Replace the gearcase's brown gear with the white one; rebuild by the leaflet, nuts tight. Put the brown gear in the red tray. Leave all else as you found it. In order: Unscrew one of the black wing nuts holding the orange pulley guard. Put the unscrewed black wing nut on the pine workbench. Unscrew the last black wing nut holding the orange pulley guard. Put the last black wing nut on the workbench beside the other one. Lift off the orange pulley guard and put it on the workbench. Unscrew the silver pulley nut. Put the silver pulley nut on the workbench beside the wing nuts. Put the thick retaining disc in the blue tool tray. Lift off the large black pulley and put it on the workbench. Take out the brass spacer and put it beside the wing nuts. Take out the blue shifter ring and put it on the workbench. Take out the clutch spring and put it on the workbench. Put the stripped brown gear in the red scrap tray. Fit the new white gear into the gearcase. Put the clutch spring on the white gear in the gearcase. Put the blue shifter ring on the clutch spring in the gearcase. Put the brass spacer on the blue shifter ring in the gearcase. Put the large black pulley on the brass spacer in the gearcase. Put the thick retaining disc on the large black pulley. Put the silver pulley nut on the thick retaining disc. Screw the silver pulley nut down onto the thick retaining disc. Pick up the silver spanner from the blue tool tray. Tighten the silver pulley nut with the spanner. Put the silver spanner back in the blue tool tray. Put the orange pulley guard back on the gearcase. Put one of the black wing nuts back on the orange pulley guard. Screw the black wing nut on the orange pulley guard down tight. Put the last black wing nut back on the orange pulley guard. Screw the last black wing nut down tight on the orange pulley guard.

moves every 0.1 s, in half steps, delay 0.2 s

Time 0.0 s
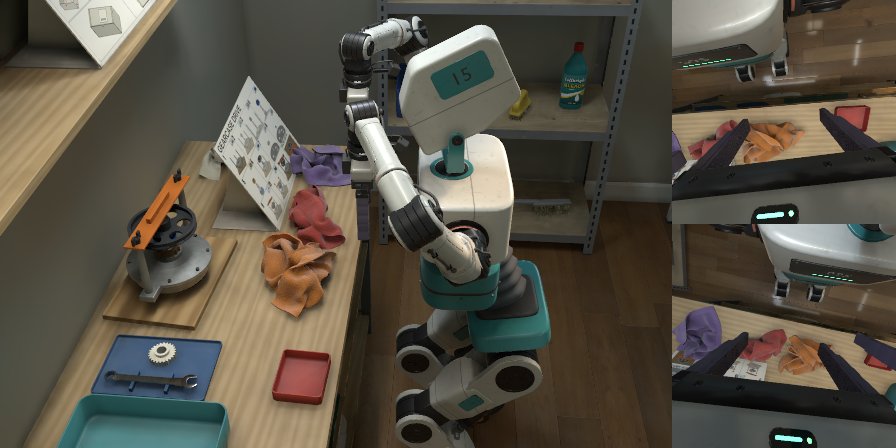C537 R500754662500600500493500400128e534709725 L501766604500600500494500400128e524716534

hold
R500496500 L500496500
R500488500e500488500 L500488500e500488500
R500476500e500474500 L500476500e500474500
R500466500e500464500 L500466500e500464500
R500456500e500460498 L500456500e500460500
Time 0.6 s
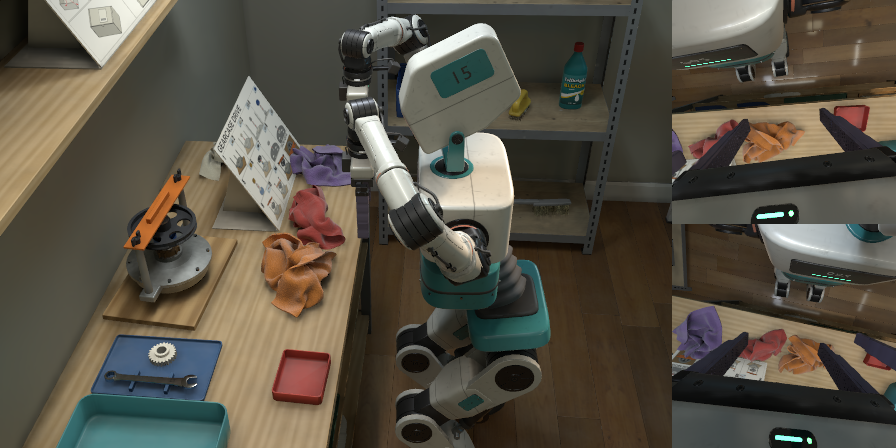C537 R500751662500600500493500400128e534707725 L501763604500600500494500400128e524714534

R500448500e500458496 L500448500e500458502
R500452500e500458498 L500452500e500458502
R500460500e500460500 L500460500e500458500
R500462500e500460500 L500462500e500460500
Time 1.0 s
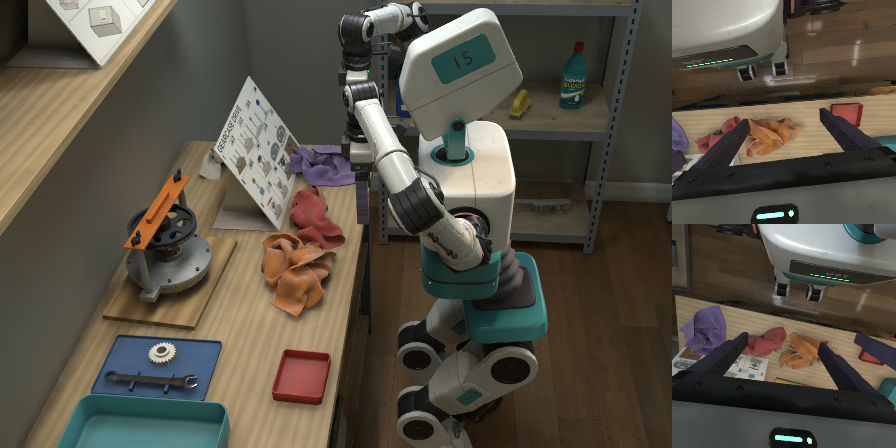C537 R500740662500600500493500400128e534697724 L501752604500600500493500400128e524704535

R500460500e500460500 L500460500e500460500
R500458500e500460500 L500458500e500460500
R500462500e500460500 L500462500e500460500
R500462500e500460500 L500462500e500460500
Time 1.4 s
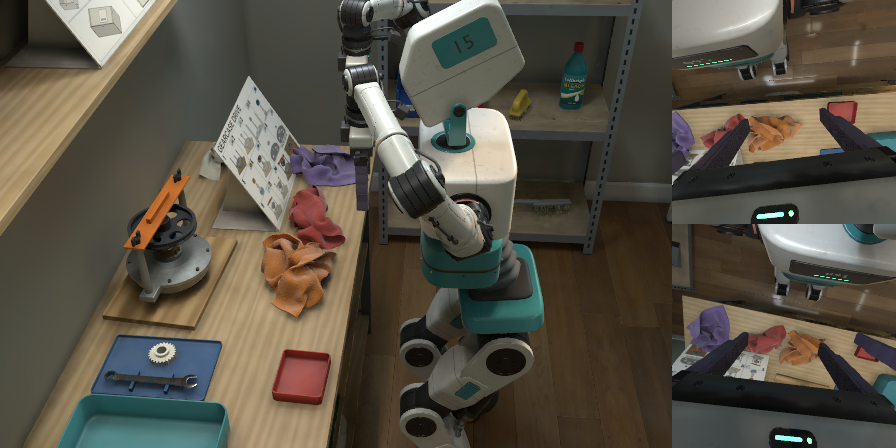C537 R500731662500600500493500400128e534689724 L501743603500600500494500400128e524695535

R500460500e500460500 L500460500e500460500
R500460500e500460500 L500460500e500460500
R500462500e500460502 L500462500e500460500
R500460500e500460500 L500460500e500460500
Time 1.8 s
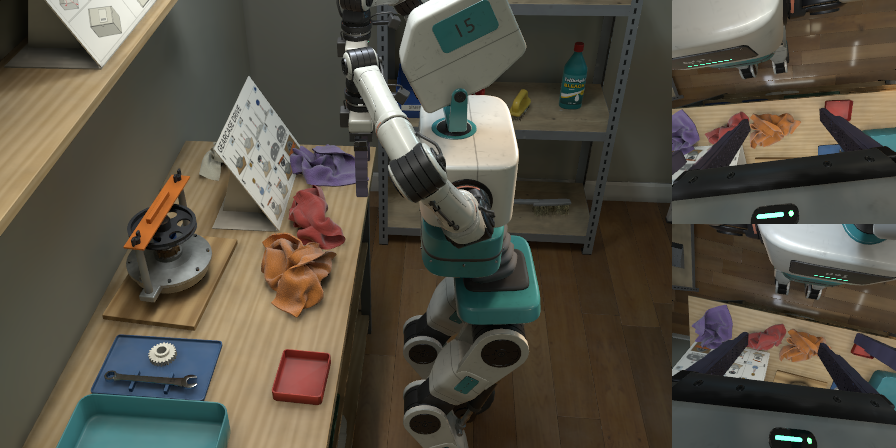C537 R500723662500600500493500400128e534680724 L501735604500600500494500400128e524687535

R500460500e500460500 L500460500e500460500
R500462500e500460500 L500462500e500460500
R500464500e500460502 L500464500e500460500
R500470500e500462504 L500470500e498462498
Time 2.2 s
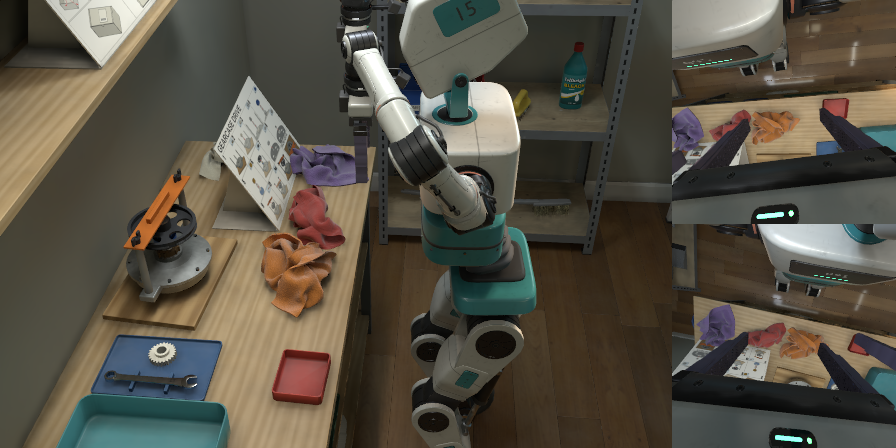C537 R500714662500600500493500400128e534671724 L501726604500600500494500400128e524678535

R500482500e500472504 L500482500e498472498
L500494500
R500498500
hold
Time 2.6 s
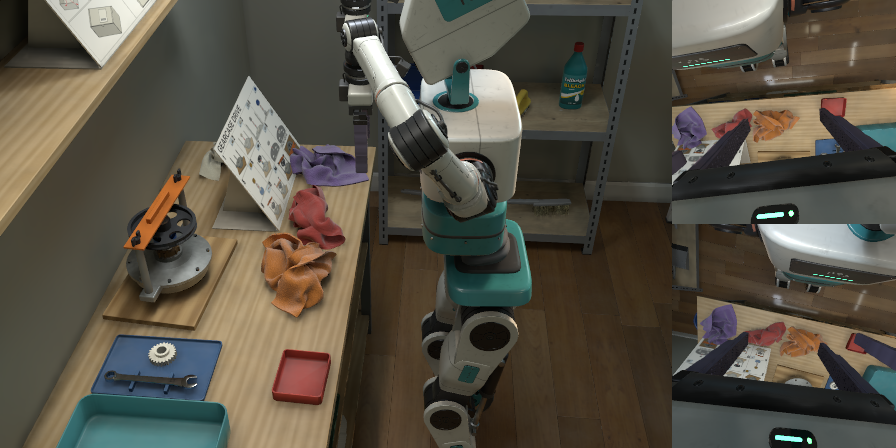C537 R500710662500600500493500400128e534665725 L501722604500600500494500400128e524672534

hold
hold
hold
B500500504
B500500511
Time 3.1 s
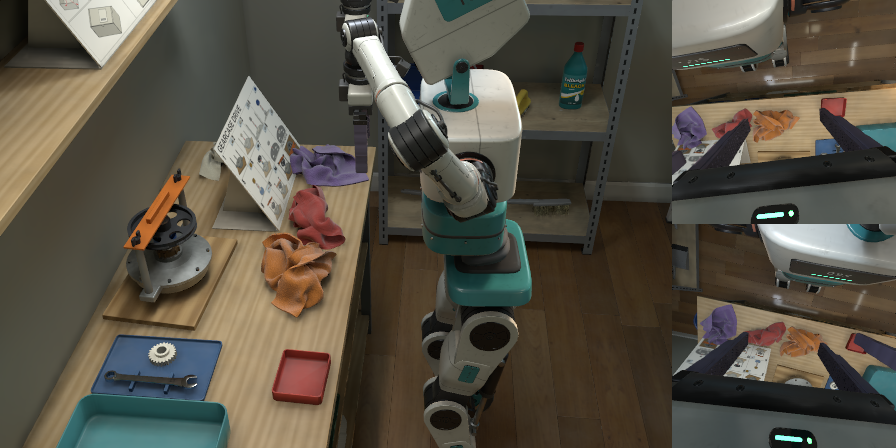C537 R500709662500600500493500400128e534665725 L501722604500600500494500400128e524672534

B500500519
B500500526
B500500533
B500500539
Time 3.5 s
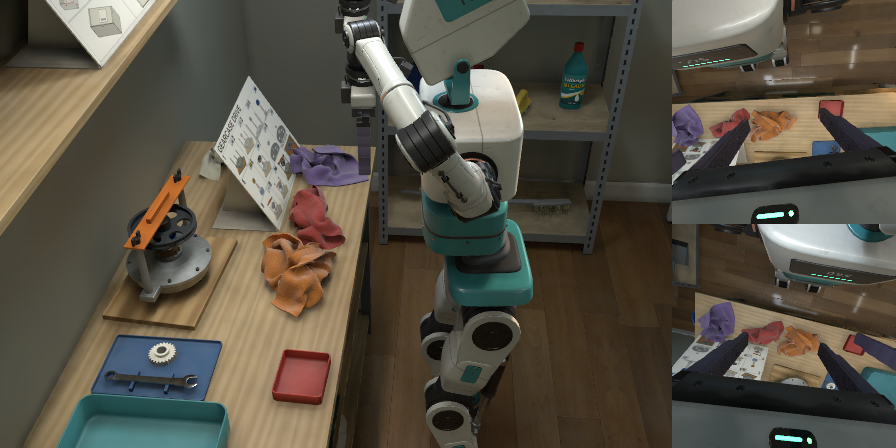C537 R499709658500600500499500400128e529665723 L503722600500600500499500400128e529672532

B500500545
B500500551
R500500498 L500500498 B500500557
B500500563
